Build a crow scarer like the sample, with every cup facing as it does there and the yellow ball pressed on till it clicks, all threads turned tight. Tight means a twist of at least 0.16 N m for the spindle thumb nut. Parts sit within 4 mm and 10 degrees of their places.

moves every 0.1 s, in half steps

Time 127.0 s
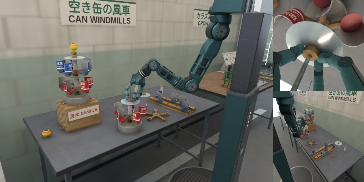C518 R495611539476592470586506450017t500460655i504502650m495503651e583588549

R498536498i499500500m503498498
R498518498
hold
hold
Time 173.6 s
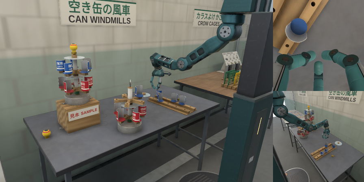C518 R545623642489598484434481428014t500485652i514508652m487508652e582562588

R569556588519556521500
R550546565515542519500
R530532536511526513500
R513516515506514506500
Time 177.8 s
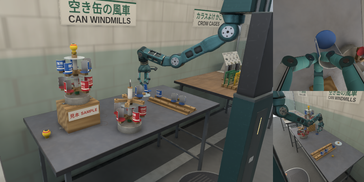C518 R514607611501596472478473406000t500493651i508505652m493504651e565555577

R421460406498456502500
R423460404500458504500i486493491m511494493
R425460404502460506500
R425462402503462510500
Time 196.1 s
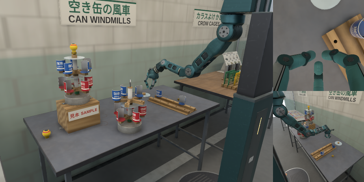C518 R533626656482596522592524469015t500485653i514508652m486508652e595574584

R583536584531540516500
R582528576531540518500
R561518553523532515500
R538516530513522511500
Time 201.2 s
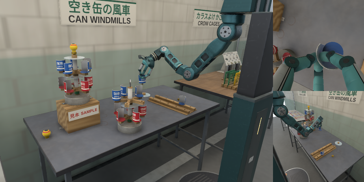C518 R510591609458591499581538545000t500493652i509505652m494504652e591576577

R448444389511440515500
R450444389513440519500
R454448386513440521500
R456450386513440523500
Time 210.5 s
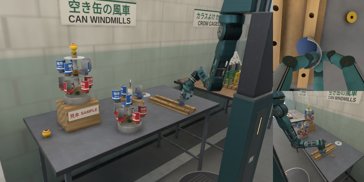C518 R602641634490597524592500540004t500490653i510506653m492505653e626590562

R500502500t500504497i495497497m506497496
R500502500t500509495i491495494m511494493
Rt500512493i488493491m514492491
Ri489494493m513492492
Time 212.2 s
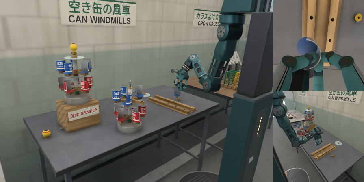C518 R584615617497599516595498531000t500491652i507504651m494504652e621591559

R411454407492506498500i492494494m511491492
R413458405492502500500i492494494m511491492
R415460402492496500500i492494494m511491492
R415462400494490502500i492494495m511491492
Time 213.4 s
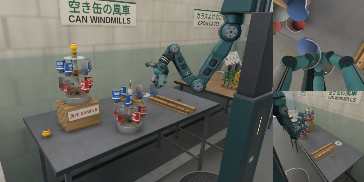C518 R531592552487598513578502562000t500491652i507504651m494504652e595587548

R413472405508486508500i493493495m510490492
R414478418508494508500i493493495m510489492
R433488441508498506500i493493495m510489492
R456498464508498504500i493493495m510489492
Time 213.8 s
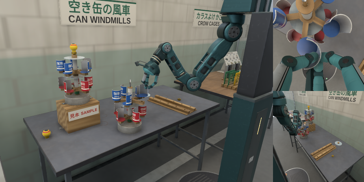C518 R515588537484597519575500566000t500491652i507504651m494504652e583581539

R479502485i493493495m510489492
Ri493493495m510489492
R500498502i493493495m510489492
Ri493493495m510489492
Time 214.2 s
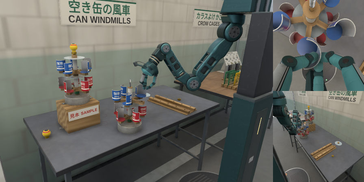C518 R514588536483597520575500566000t500491652i507504651m494504652e582581538

Ri493493495m510489492
Ri493493495m510489492
Ri494493495m510489492
R502502502i494493496m510489493
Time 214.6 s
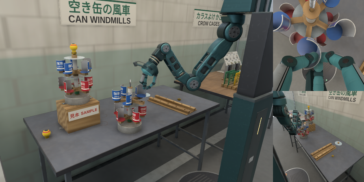C518 R514588536483597520575500566000t500491652i507504651m494504652e582581538

Ri494493496m509489493
Ri494493496m509489493
Ri494493495m510489492
Ri494493495m510489492
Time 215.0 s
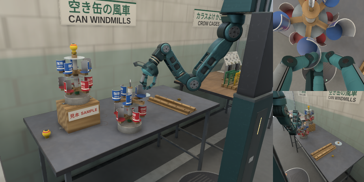C518 R514588536483597520575500566000t500491652i507504651m494504652e582581538

R502506498498502500500i494493495m509489492
R504516494496506502500i494493496m509488492
R504524494496508502500i494493496m509488492
R504526496i495493496m509488492
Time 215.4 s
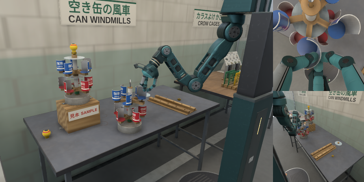C518 R514592535483597518577502563000t500491652i507504651m494504652e585582538

R502526498i494493496m509488493
R500526500i495493496m509488493
R500520500t499512493i495493496m509488492
R500510500t499512493i495493496m509488492
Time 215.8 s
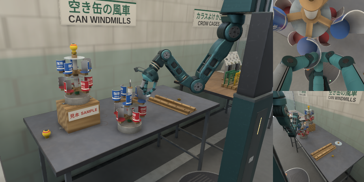C518 R514597535483597518577502563000t500491652i507504651m494504652e588584538

R500502500t499512493i495493496m509488492
Ri495493496m509488492
Ri495493496m509488492
Rt500506497i497497498m505494496
Rt500500501i499500500m501500500
Rt500499500i501501500m499500500
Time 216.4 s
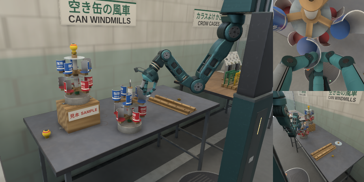C518 R514597535483597518577502563001t500489653i508504652m493504652e588584538

Rt500499500i502501500m499501500
Rt500499499i502501500m498501500
Rt500498499i503502500m497501500
Rt500496499i503502500m496502500
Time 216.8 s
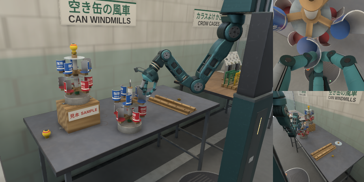C518 R514597535483597518577502563006t500488652i510506652m491505652e588584538

hold
Rt500498500i502501500m497502500
Ri502501501
Rm498501501
hold
Rm499501500
Rt500499501
hold
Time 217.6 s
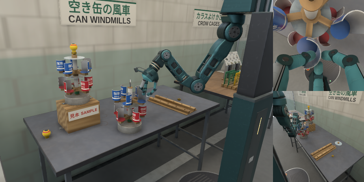C518 R514597535483597518577502563014t500484652i513508652m487508652e588584538

R500490500
R500470500
R500456500
R500454500
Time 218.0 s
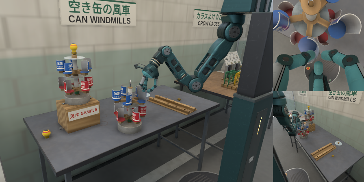C518 R514590535482597518577502563014t500484653i513508652m486508652e585583538

R500464500
hold
hold
hold
Rt500496499i497498500m503498500
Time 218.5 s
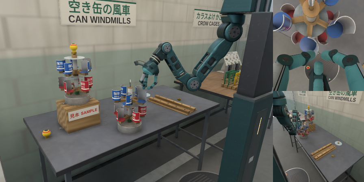C518 R514587535482597518577502563014t500484653i513508652m487508652e582581537

hold
Rt500496499
Rt500494500i497498500m503498500
Rt500493501i497498500m503498500
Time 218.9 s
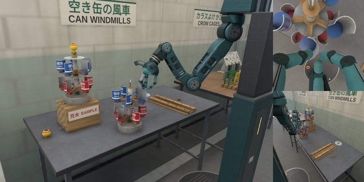C518 R514587535483597518577502563013t500478652i510506653m490506652e582581537

Rt500492501m503498500
Rt500492501
Rt500492501
Rt500492501
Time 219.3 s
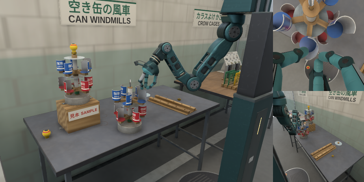C518 R514587535483597518577502563016t500469653i508505653m492505652e582581537

Rt500492500
Rt500492500
Rt500493500
R500498504t500492500
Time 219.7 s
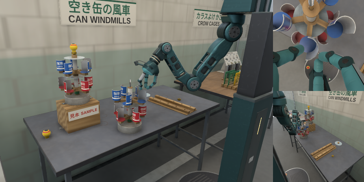C518 R514587535483597518577502563023t500459654i508505653m492505652e582581537

R501494524502502504500t500492500
R503490550507504510500t500492499
R504486584517504513500t500493499
R508484610525502517500t500494499
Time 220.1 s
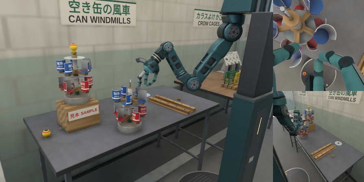C518 R515585548476593526579503562029t500449653i508505653m492505652e584582541

R509488626533496514500
R511498628541488510500
R513510627550476501500
R514520621556468491500
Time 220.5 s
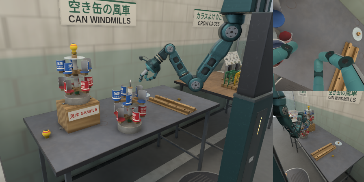C518 R517585576467580550570486570031t500446652i508505653m492505652e591585548

R514528611557462483500
R515534601557458479500
R517538593555454475500
R515540585553454471500
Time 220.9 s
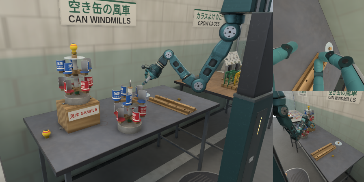C518 R520592597460562567542447574031t500446652i508505653m492505652e598587551

R514540579550454469500
R516542577548452467500
R516542573546450465500
R516540571544450464500
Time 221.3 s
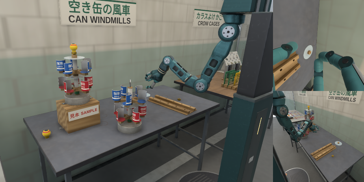C518 R523600614448549570502418558031t500446652i508505653m492505652e603589553

R520542567542452464500
R519542565540452462500
R519540561538450460500
R519538559538450460500
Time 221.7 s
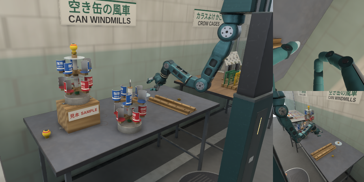C518 R527609627437545563462411526031t500446652i508505653m492505652e605589556

R521538557536450460500
R523538555536448460500
R523536553534448458500
R523536553534448456500
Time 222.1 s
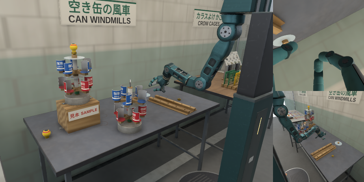C518 R532617639430551550435426484031t500446652i508505653m492505652e606588560

R523532551532448458500
R525534549532448458500
R525532547532450456500
R524532545530448456500
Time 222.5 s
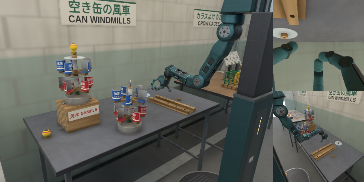C518 R537625649431563536430456444031t500446652i508505653m492505652e605586566

R524530545530448456500
R526532545530448456500
R526530541528452460500
R524526535524458467500
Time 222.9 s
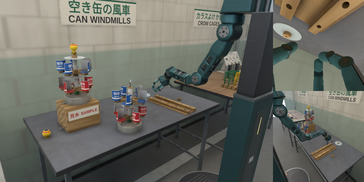C518 R542632658440576526449489415031t500446652i508505653m492505652e604584572

R517518525519470475500
R511510515511482483500
R504504506506492492500
hold
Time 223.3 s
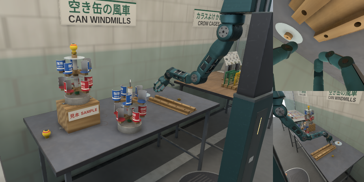C518 R545634661446580525459500409031t500446652i508505653m492505652e604582575

hold
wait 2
B501500500
B508500500
B521500500
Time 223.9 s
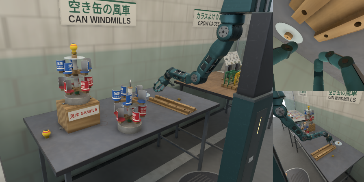C518 R544633661445580525459500409031t500446652i508505653m492505652e604582576

B536500501
R494508508 B548500501
B557500501
B560500501
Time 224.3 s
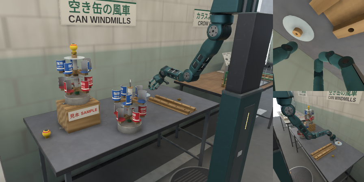C518 R533634677445580525459500409031t500446652i508505653m492505652e593582591

B559500501
B554500500
B545500500
B533500500
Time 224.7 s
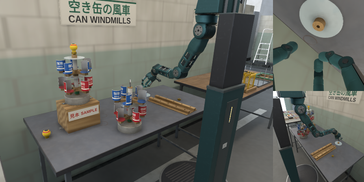C518 R519634696446580525459500409031t500446652i508505653m492505652e580582610

B518500500
hold
hold
hold
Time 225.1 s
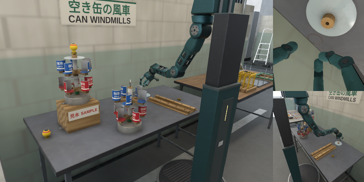C518 R517634699445580525459500409031t500446652i508505653m492505652e577582614

hold
hold
hold
hold
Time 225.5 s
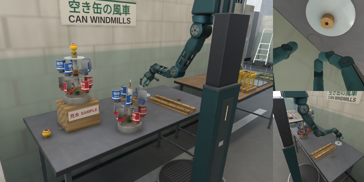C518 R517634700446580525459500409031t500446652i508505653m492505652e577582614

hold
R507518490496500492500
R513540483491500482500
R513542485491500482500
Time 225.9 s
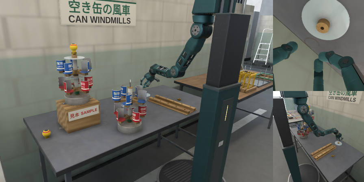C518 R519638697450584522459500409031t500446652i508505653m492505652e576582614

R509530489495500486500
R506516494498500492500
hold
hold
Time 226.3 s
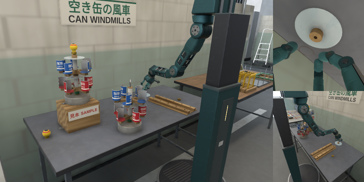C518 R520642696456587520459500409031t500446652i508505653m492505652e575581614

hold
R500520500
R500540500
R500550500
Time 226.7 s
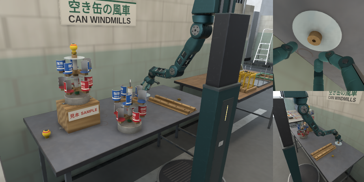C518 R520646696456587520459500409031t500446652i508505653m492505652e575581615

R500548502
R500538502
R500526502
R500512502
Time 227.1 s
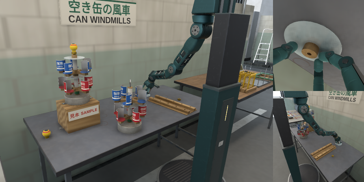C518 R520655696456587520459500409031t500446652i508505653m492505652e573578618

hold
hold
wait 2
Rt500509500i496498497m504498497
Rt500507501
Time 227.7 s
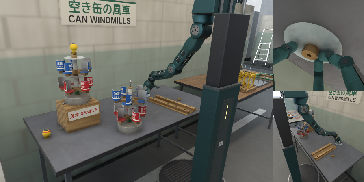C518 R520655696456587520459500409030t500448652i508504652m492504652e572578619

Rt500507501
Rt500506501
Rt500507501
Rt500507500
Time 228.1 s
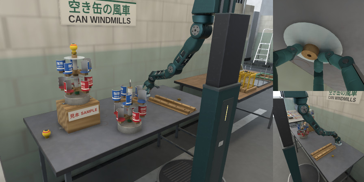C518 R520655696456587520459500409022t500457654i507504651m493504651e572578619

Rt500508500
Rt500509499
Rt500509499
Rm503498499
Ri494497497m505497498
hold
